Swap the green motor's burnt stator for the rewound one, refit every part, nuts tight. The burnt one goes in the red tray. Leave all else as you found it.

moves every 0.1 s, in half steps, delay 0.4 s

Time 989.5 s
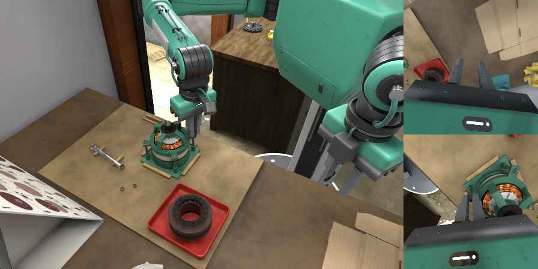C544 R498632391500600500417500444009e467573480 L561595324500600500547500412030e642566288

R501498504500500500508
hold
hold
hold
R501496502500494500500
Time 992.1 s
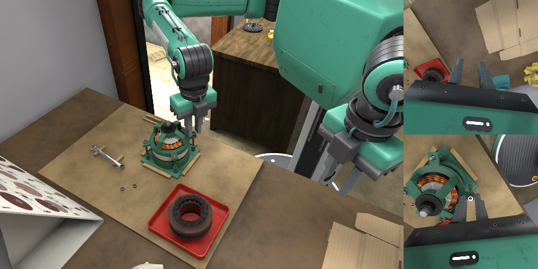C544 R498631392500600500581500559017e467575480 L561595324500600500547500412030e642567288

R499498502500388500500
R501500502500386500500e501500498
R501500502499388498500
R501498502501392498492
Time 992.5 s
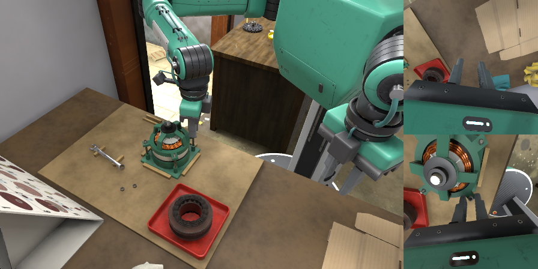C544 R498631392500600500498500600017e467575480 L561595324500600500547500412030e642566288

R499498502500424500500
hold
R501500502498532499497e500498500
R501500502500584500500
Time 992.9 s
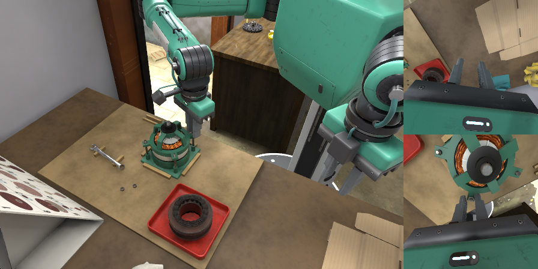C544 R498632392500600500430500571017e467575480 L561595324500600500547500412030e642566288

R501500502499608502500
R501500502499614502500e500498500
R501500502500614500500
R501500502500614500500
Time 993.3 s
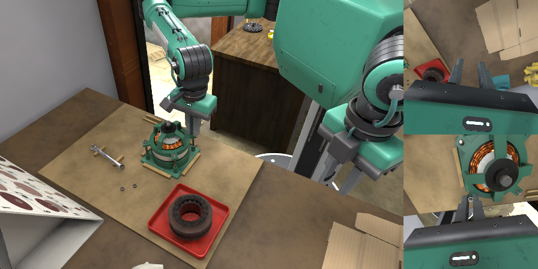C544 R498632392500600500421500561009e467575480 L561595324500600500547500412030e642566288

R501500502500614500500e501500498 Le496500501
R501500502500614500500
R501500502499614502500
R501500502499614502500e501496496
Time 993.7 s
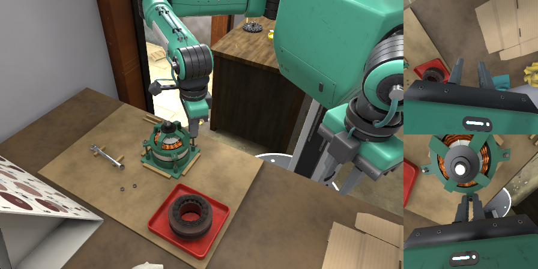C544 R498632392500600500495500600009e467575480 L561595324500600500547500412030e642566288

R502500501500614500500
R502500501500614500500
R501500502500614500500
R501500502499614502500e501498498
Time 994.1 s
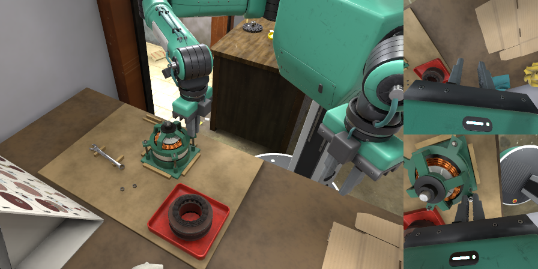C544 R498632392500600500565500576009e467575480 L561595324500600500547500412030e642566288

R501500502499614502500
R501500502498612499500
R501500502498614499500
R501500502500614500500e501494496
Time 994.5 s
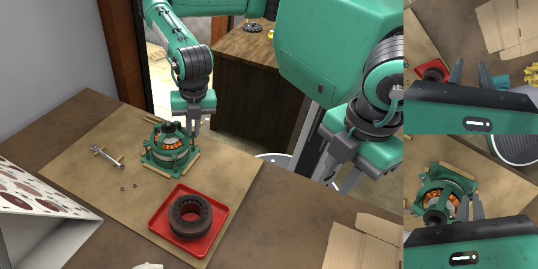C544 R498632392500600500600500499009e467575480 L561595324500600500547500412030e642566288

R501500502500614500500
R501500502499614502500
R501500502499616502500
R501500502500614500500
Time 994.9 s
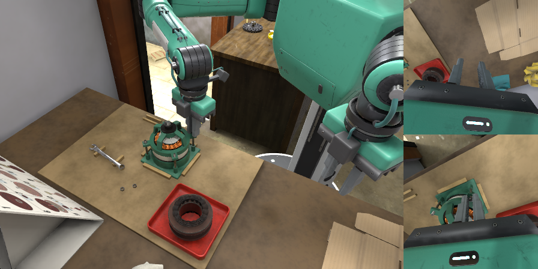C544 R498632392500600500555500416009e467574480 L561595324500600500547500412030e642566288

R503500503500614500500e501496496
R503500503500610500500
R503500503500574500500
R503500503500530500500
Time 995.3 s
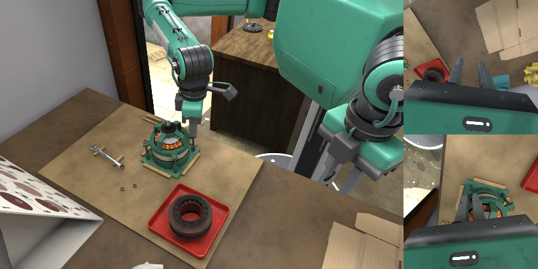C544 R498632392500600500471500404009e467574480 L561595324500600500547500412030e642566288

hold
hold
R503500503500492500508
R503500503500480500500
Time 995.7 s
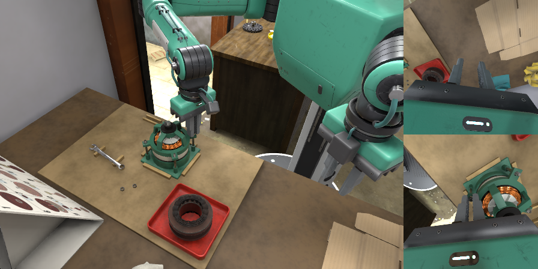C544 R498632392500600500419500442009e467574480 L561595324500600500547500412030e642566288

R501500502500442500500
R499498502501406498500
R499498502501390498500e501500498
R501498502500388500500
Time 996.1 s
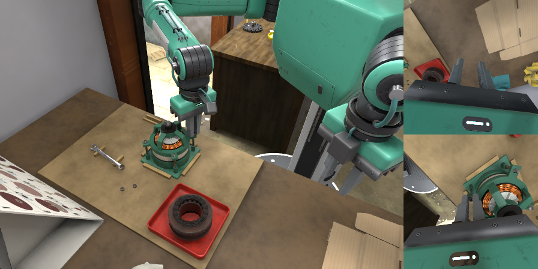C544 R498632392500600500420500440017e467574480 L561595324500600500547500412030e642566288

R501496502498388499500
R501498502500386500500
R499498504500388500500e501498496
R501498502500388500500
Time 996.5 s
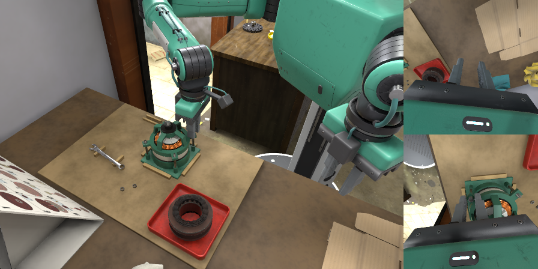C544 R498632392500600500477500403017e467574480 L561595324500600500547500412030e642566288

R501498502500388500500
R501500502500386500500
R499498502500386500500e501498496
R499498502500388500500
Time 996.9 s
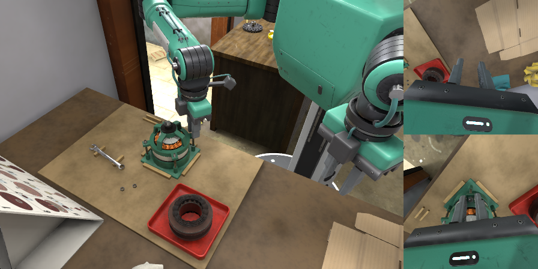C544 R498632392500600500550500414017e467575480 L561595324500600500547500412030e642566288

R501498502500388500500
R501498502500388500500e501500496
R499498502500388500500
R501498502500388500500
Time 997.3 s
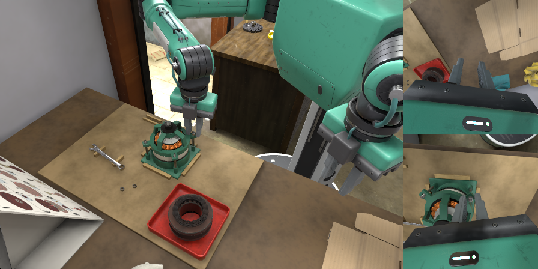C544 R498632392500600500598500482017e467575480 L561595324500600500547500412030e642567288

R501498502500386500500e499502498
R501498504500388500500 Le500492500
R501500504500388500500
R501502502501388498500e501502498
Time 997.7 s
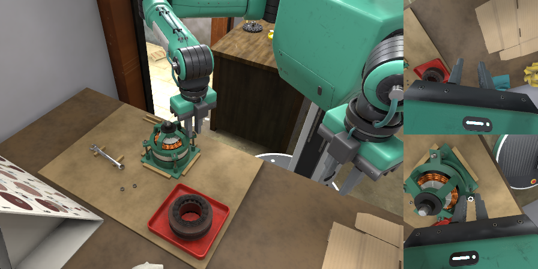C544 R498632391500600500578500563017e467575480 L561595324500600500547500412030e642567288

R500496500500388500500
R499498502500388500500
R501498502500388500500
R501498502498394499491e500502500
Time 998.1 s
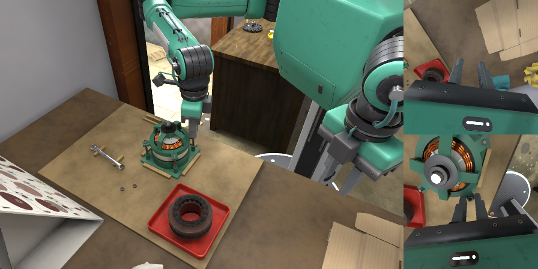C544 R498632392500600500492500600017e467576480 L561595324500600500547500412030e642566289

R501498502498434499500
R501498502500482500500
R501498502500542500500
R501498502500590500500e501500498
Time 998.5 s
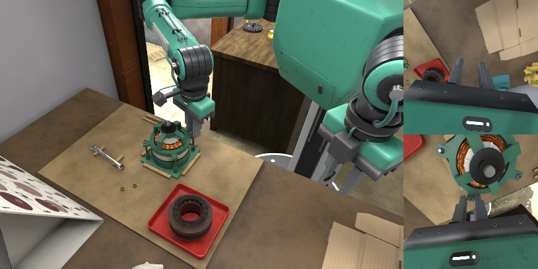C544 R498632392500600500420500560015e467576480 L561595324500600500547500412030e642566289

R501498502500612500500
R501498502500614500500e501498498
R501498502499614502500
R501498502499614502500
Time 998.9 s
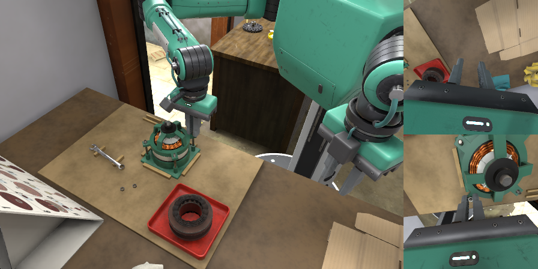C544 R498632392500600500422500563009e467576480 L561595324500600500547500412030e642566289

R501498502500614500500e501498498 Le496500501
R501498502500612500500
R501498502500614500500
R502498501500616500500e501496496
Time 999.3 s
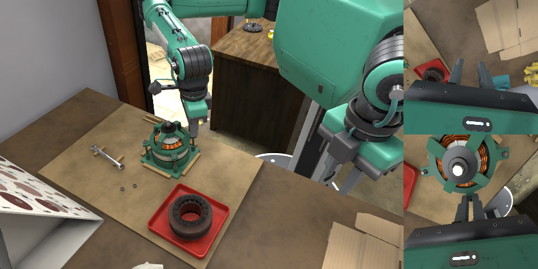C544 R498632392500600500487500599009e467576480 L561595324500600500547500412030e642565289

R502498501500614500500
R502498501500614500500
R501498502499614502500
R501498502499614502500
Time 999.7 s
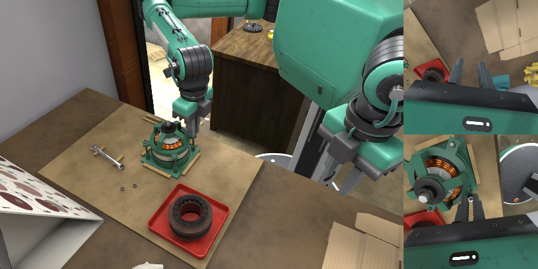C544 R498632392500600500576500565009e467575480 L561595324500600500547500412030e642566289

R501498502498614499500e500498500
R501498502498614499500 Le499500498
R501498502500614500500
R501498502500616500500
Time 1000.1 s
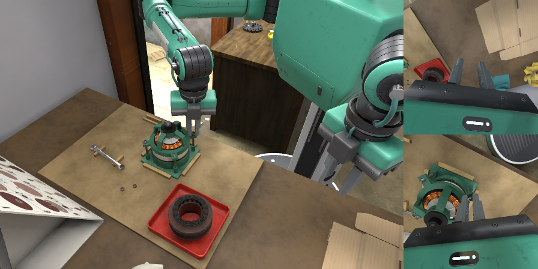C544 R498632392500600500600500495009e467575480 L561595324500600500547500412030e642566289

R501498502499614502500e501498498
R501498502499614502500
R501498502500612500500
R501498502500614500500e501498498
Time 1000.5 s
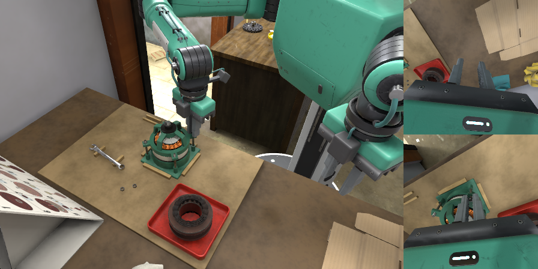C544 R498632392500600500552500414009e467575480 L561595324500600500547500412030e642566288

R501498502500614500500
R501498502499606502500
R501498502499566502500
hold
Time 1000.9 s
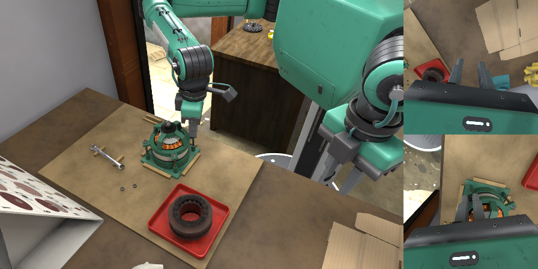C544 R498632392500600500478500402009e467575480 L561595324500600500547500412030e642566288

R503498503498502499500
hold
R503498503500498500508
R503498503500494500500
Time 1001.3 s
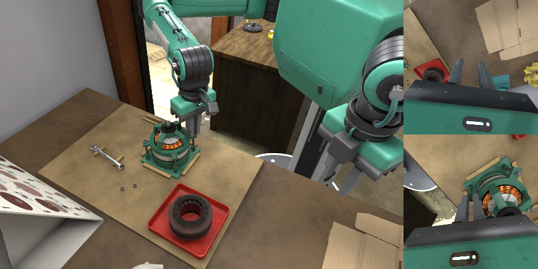C544 R498632392500600500419500442009e467575480 L561595324500600500547500412030e642566288

R501498502500482500500e501496498
R499500504500444500500
R499500502500406500500
R501500502501392498500e501500496
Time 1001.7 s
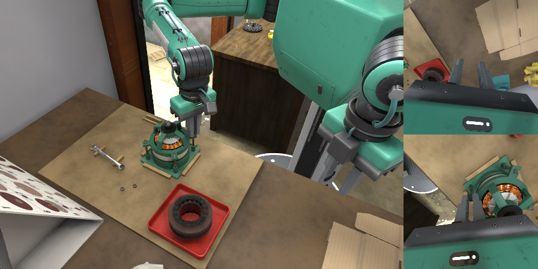C544 R498632392500600500419500441017e467575480 L561595324500600500547500412030e642566288

R501498502501388498500
R501496502500388500500
R501498502500386500500
R501498502500388500500e501498498
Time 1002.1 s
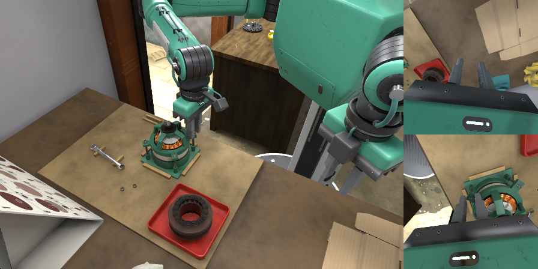C544 R498632392500600500458500409017e467574480 L561595324500600500547500412030e642566288

R499498502500388500500
R499498502500388500500
R501498502501386498500e498504499
R501498502501388498500 Le498494499
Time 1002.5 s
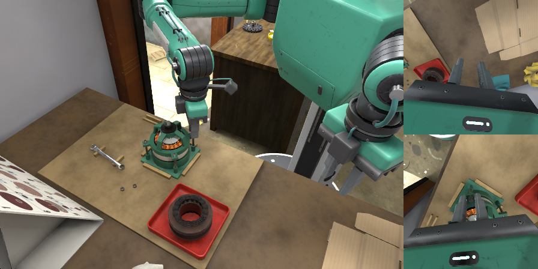C544 R498632392500600500541500409017e467575480 L561595324500600500547500412030e642567288

R501500502500386500500e501498496
R501502502500386500500
R499494502498388499500
R501496504500388500500e501500498
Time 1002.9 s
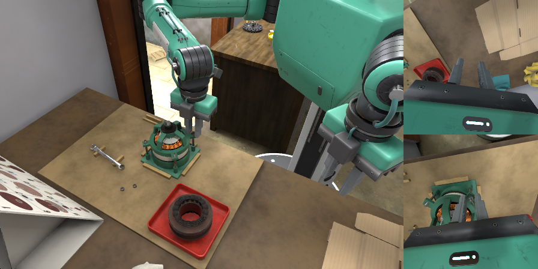C544 R498631392500600500596500472017e467575480 L561595324500600500547500412030e642566288

R501498504500388500500
R501498502500386500500
R499500502500388500500e499504498
R499500502500388500500
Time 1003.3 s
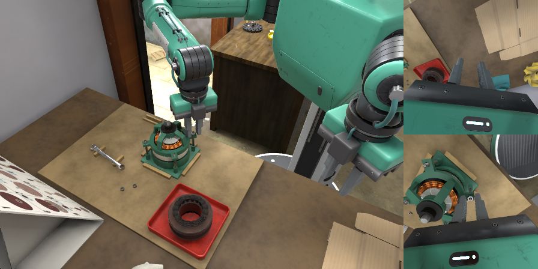C544 R498632391500600500589500546017e467576480 L561595324500600500547500412030e642567288

R501500502498388499500
R501500502500388500500e500500500 Le500502500
R499496502500388500500 Le492508500
R501498502501388498500
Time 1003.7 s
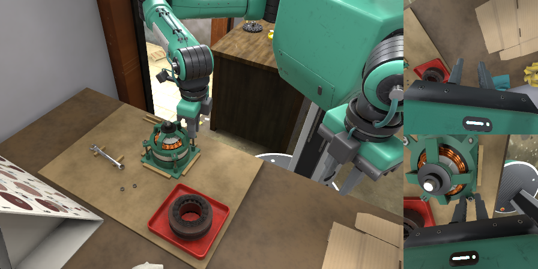C544 R498631392500600500513500599017e467576480 L561595324500600500547500412030e642565288

R501498502500394500491
R501498502498432499500
R501498502498482499500e500498500
R501498502500542500500
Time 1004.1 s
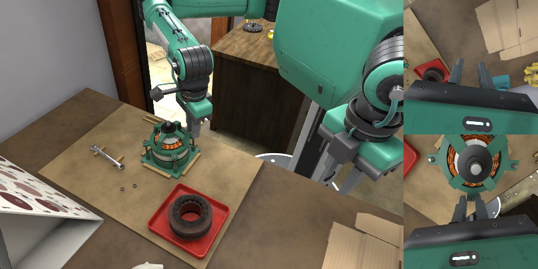C544 R498632392500600500434500575017e467576480 L561595324500600500547500412030e642566288

R501498502500592500500
R501498502500612500497e501498498 Le496500501
R501498502500614500500
R501498502500614500500
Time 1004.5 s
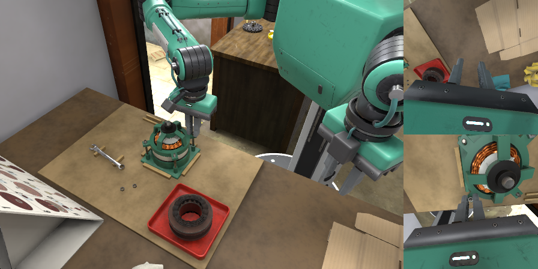C544 R498632392500600500412500548009e467576480 L561595324500600500547500412030e642566288

R501498502500614500500e501498496
R501498502499614502500
R501498502499614502500
R501498502500616500500e501496498
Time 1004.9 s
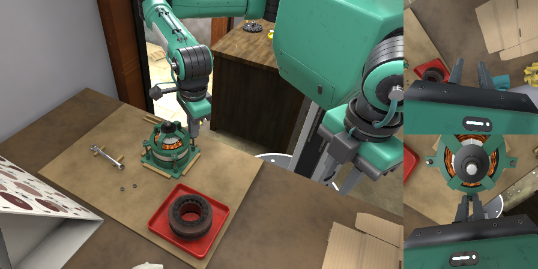C544 R498632392500600500477500597009e467576480 L561595324500600500547500412030e642566289

R501498502500614500500
R501498502500614500500
R501498502500616500500
R501498502500614500500e501496498
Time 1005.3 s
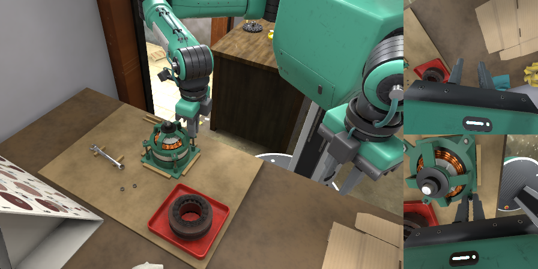C544 R498632392500600500560501580009e467575480 L561595324500600500547500412030e642566289

R501498502500614500500
R501498502500614500500
R501498502500614500500
R501498502499614502500e501496498
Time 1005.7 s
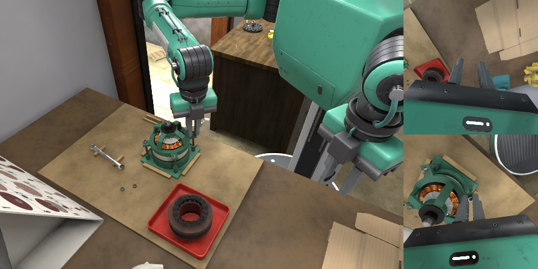C544 R498632392500600500599500516009e467576480 L561595324500600500547500412030e642566289

R501498502499614502500
R501498502500614500500
R501498502500614500500
R501498502499614502500e501494498
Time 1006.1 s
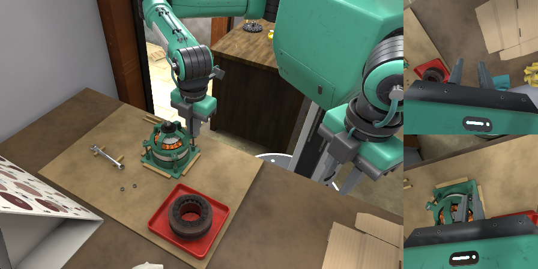C544 R498632392500600500569500427009e467575480 L561595324500600500547500412030e642566289

R501498502499614502500
R501498502500616500500
R501498502498608499500
R501498502500566500500
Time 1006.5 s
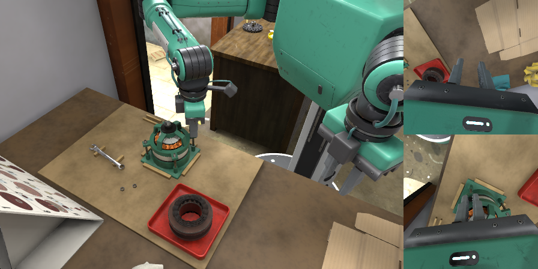C544 R498632392500600500488500401009e467575480 L561595324500600500547500412030e642566289

R501498502500522500500
hold
hold
R501498502500494500508
